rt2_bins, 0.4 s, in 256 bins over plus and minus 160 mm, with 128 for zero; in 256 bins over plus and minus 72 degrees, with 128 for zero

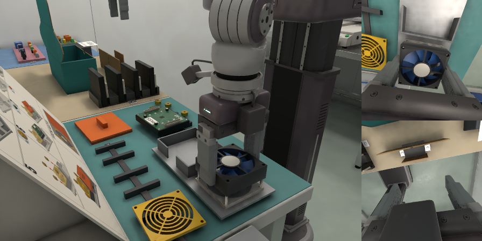R 322 -433 1059, 0 0 -100, 0 -100 0, 94. L 439 334 905, 0 0 -100, -100 0 0, 79. Base. Camera 698 618 1173, -46 -77 -45, -85 52 -2

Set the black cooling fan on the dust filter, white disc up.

0 128 128 128 128 128 128 0 128 128 116 128 128 128 0 128 128 128
